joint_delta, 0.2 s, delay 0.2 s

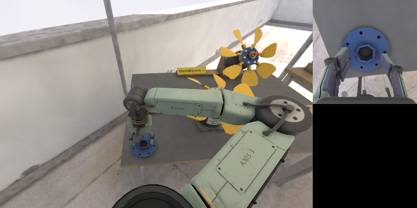R joints 64 102 -85 138 -78 84 -98, 545 34 49, 0 0 -100, -15 -99 0, 66. Torso joints 605. Base. Camera 238 -6 560, 73 -5 -69, -7 -100 0

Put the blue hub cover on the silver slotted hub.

R497486462504466486503500 B500500500
